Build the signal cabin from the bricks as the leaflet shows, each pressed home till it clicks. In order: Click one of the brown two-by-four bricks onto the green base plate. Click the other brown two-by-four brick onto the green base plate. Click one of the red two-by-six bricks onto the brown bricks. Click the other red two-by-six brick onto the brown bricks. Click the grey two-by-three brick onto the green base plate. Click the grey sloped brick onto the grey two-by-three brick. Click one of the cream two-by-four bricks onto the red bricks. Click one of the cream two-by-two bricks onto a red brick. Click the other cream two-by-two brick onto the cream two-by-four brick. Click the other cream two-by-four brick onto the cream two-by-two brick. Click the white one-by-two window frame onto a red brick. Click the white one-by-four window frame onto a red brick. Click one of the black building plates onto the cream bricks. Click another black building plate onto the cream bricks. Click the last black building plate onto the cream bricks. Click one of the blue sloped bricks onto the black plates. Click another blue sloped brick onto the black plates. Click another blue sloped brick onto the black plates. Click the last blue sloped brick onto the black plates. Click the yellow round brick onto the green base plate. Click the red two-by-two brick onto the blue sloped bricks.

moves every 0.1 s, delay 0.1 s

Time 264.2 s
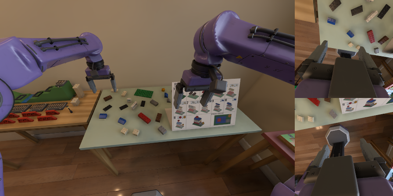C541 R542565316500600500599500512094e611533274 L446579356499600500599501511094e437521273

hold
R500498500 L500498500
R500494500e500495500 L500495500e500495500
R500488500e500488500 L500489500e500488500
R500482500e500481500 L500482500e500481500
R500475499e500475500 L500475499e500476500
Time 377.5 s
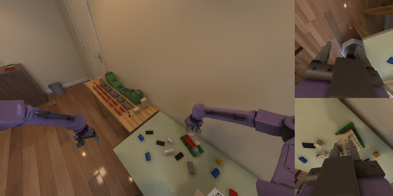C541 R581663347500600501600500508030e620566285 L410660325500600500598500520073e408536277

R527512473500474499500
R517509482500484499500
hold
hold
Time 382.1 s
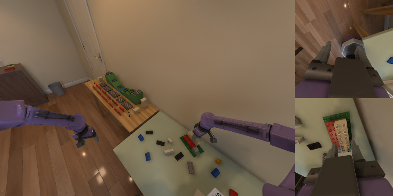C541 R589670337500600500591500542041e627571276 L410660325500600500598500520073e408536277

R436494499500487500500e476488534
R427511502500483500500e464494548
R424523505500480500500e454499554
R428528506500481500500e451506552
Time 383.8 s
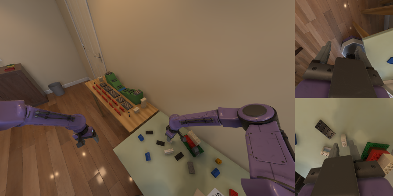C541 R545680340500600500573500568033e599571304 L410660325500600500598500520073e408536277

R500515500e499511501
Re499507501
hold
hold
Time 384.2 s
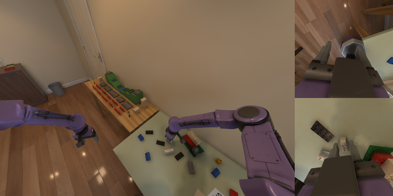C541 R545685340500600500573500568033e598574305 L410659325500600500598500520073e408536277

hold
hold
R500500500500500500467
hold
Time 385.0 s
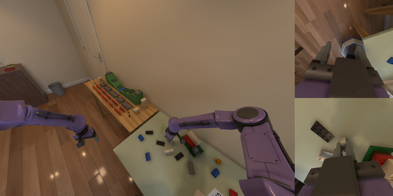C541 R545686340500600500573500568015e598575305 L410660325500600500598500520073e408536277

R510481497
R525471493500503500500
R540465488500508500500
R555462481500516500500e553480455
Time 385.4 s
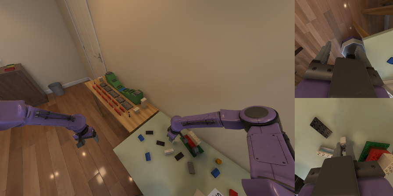C541 R548681339500600500573500568015e602572303 L410660325500600500598500520073e408536277

R565463475499521500500e559486442
R568471474499523500500e557497437
R566482478499521500500e548507439
R556494485499515500500
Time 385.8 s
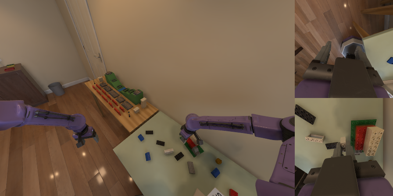C541 R567669334500600501585500553015e619567287 L410660325500600500598500520073e408536277

R544502491
R528504496
R515503499
hold
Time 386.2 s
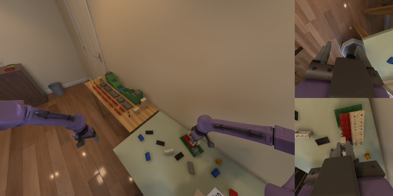C541 R582668330499600500591501542015e628570274 L410660325500600500598500520073e408536277

hold
hold
hold
R500505500
R500509500500501500500
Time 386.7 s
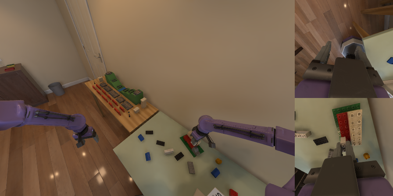C541 R584669330500600500591500542015e629571273 L410660325500600500598500520073e408536277

R500512500
R500512500
R500510501
R500508501
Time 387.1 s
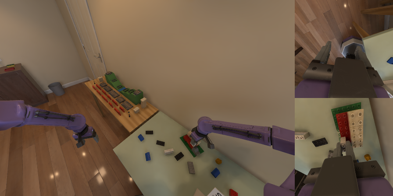C541 R584672330500600500591500541015e628571275 L410660325500600500598500520073e408536277

R500505500
hold
hold
hold
R500505500
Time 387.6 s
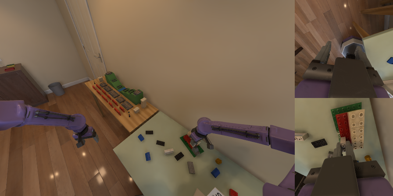C541 R584674330500600500591500541015e627571276 L410660325500600500598500520073e408536277

R500508500
R500512500
R500513500
R500514500
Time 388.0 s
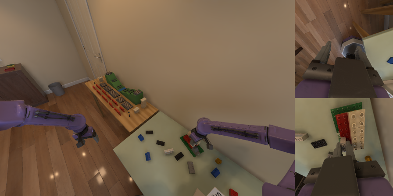C541 R584674331500600500591500541015e627571278 L411660326500600500598500520073e408536278

R500513500
R500510500
R500506500
R500503500
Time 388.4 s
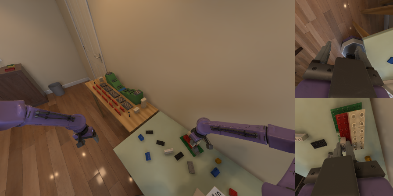C541 R584674331500600501591499541015e627571279 L411660326500600500598500520073e408536278

R500502500
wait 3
R500500500500500500500
hold
hold
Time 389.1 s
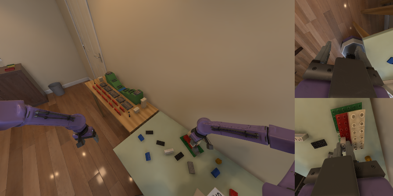C541 R584674330500600500591500541015e627570277 L410660325500600500598500520073e408536277

hold
R500500500500500500510
R500500500500500500506
hold
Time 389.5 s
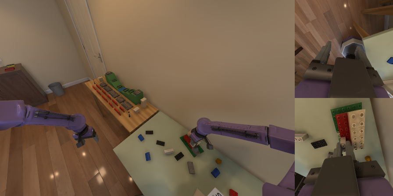C541 R584674330500600500591500541024e627570277 L410660325500600500598500520073e408536277

R499492500500499500500
R497483499500497500500
R485474496500487500500
R469470493500476500500
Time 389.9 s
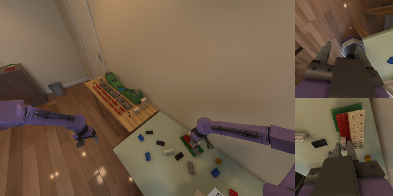C541 R583672330500600500591500542021e627570276 L410660325500600500598500520073e408536277

R456472490500465500500
R450477488499458500500e487488519
R448487487499455500500e482490525
R449498487499454500500e478493530
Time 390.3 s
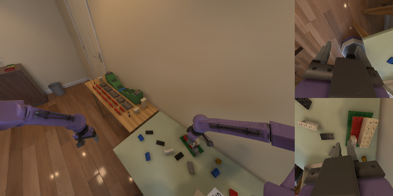C541 R572664328500600501574500567021e625567278 L410660325500600500598500520073e408536277

R450510488500454500500e473496535
R451518489500454500500e470501537
R453526490500454500500
R454532491500455500500
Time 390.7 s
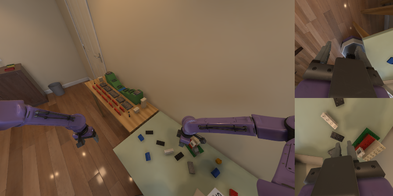C541 R557665324501600500533500594021e618565288 L410659325500600500598500520073e408536277

R459533493500461501500
R466530495500469501500
R478521497500480501500
hold
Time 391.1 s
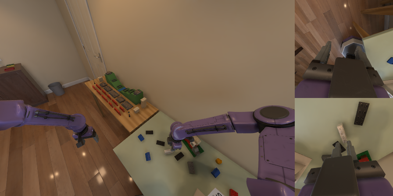C541 R544674321501600500489500599021e606568299 L410659325500600500598500520073e408536277

hold
hold
hold
R500500500500500500512
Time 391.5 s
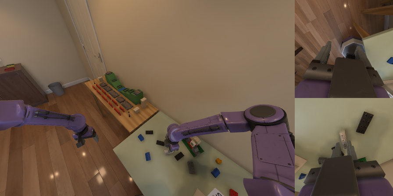C541 R541677321500600500480500598021e603569302 L410659325500600500598500520073e408536277

hold
hold
hold
R500501500
R500508500
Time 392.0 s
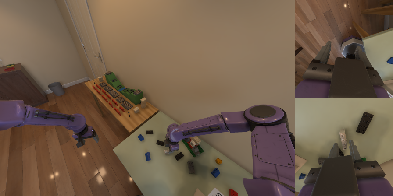C541 R541677321500600500480500598033e603569302 L410659325500600500598500520073e408536277

R500517500e498511503
R500522500e496515504
R500522500
R500517500
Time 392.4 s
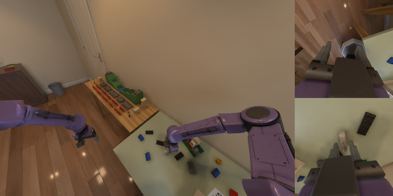C541 R541682321500600500480500598033e602572303 L410659325500600500598500520073e408536277

hold
hold
hold
hold
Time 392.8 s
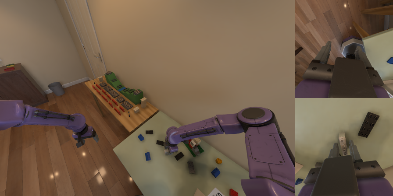C541 R541685321500600500480500598033e601574303 L410659325500600500598500520073e408536277

R500500500500500500467
hold
hold
hold
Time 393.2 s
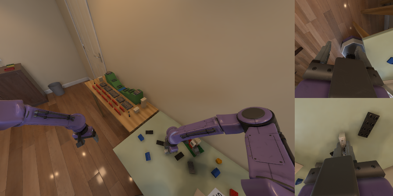C541 R541685321500600500480500598014e601574303 L410659325500600500598500520073e408536277

R500499500
R502491501501502500500
R505481503501505500500
R513468507500515500500
R521458511500526500500e525477480
R528452514500536500500e531476473
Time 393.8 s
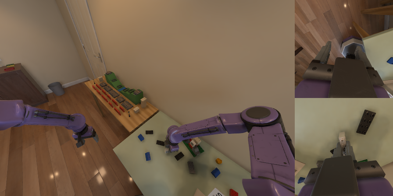C541 R542680322500600501485499599014e603571302 L410659325500600500598500520073e408536276

R532451514500542500500
R536455513500544500500
R540459511499546500500
R544469513499546500500e529493466
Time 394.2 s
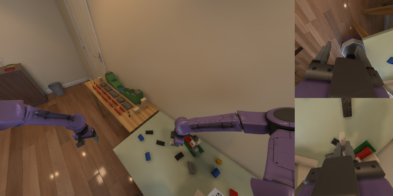C541 R551666326500600501526499597014e613564293 L410659325500600500598500520073e408536277

R549480516499546500500
R551494523500545500500
R550504529500544500500
R543510531500537500500
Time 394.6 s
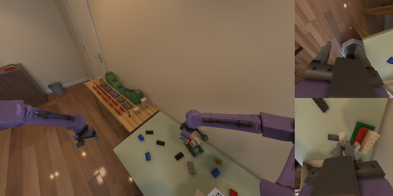C541 R566658331500600500569500573014e622563283 L410660325500600500598500520073e408536277

R534511528500529500500
R522509520500519499500
R512505511
hold
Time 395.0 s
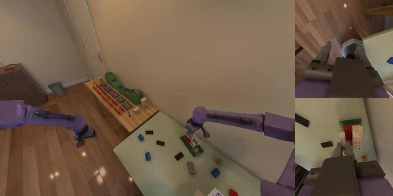C541 R576661339499600500588501547014e622564283 L410660325500600500598500520073e408536277

hold
hold
R500507500
R500515500
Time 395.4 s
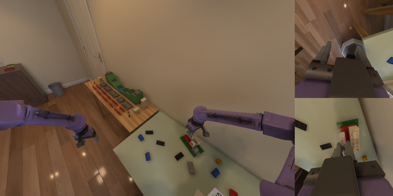C541 R579662341500600500591500541014e621564283 L410660325500600500598500520073e408536277

R500522500e497510507
R500526500
R500524500
R500520500501500501500
